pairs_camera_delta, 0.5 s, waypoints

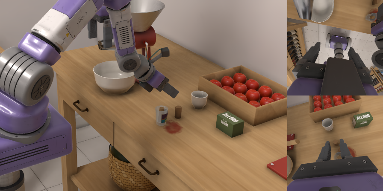R 89 -16 1594, 62 44 65, 51 40 -76, 31. L -145 -188 1591, -3 89 45, 55 39 -74, 94. Camera 819, 3 -89 -45

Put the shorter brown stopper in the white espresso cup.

R: position x=+33 y=+31 z=+44 rotation rx=+0.0 ry=+0.5 rz=+0.2 grip=+10 | L: position x=+1 y=+0 z=+1
